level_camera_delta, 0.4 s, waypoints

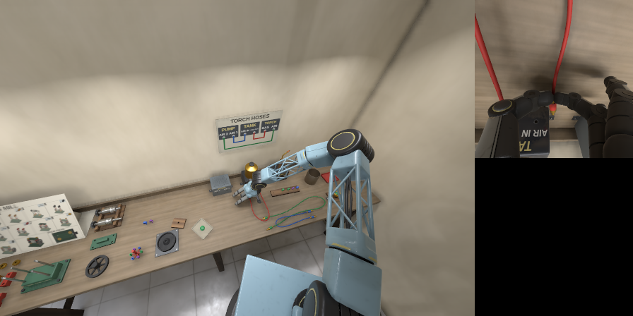R 79 997 614, -17 96 22, -93 -8 -36, 0, tips 0 -13 159, 30 100 174, 0 8 161, -30 98 175. Base. Head 15 45. Camera 1829, 0 71 71, 100 0 0

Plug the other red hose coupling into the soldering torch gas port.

R511420485516508497500t500509494i500494503m500486491r500496502
